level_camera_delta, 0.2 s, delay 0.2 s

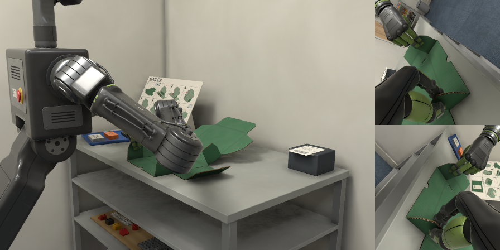R -78 385 1285, 27 94 20, -54 -2 84, 0, tips 15 38 124, 20 50 125, 6 50 125, -10 41 58, -21 39 53. L -196 388 1475, 27 94 19, -55 -1 84, 0, tips 16 -40 124, 24 -52 126, 9 -52 125, -10 -41 57, -21 -41 53. Base. Camera 442, 0 20 98, 100 0 0

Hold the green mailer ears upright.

R510500506481500528500t504531484i499484493m498483490r500501498l500501499 L510499506481500528500t504468483i495517492m496514492r499499499l500499498 B500500500
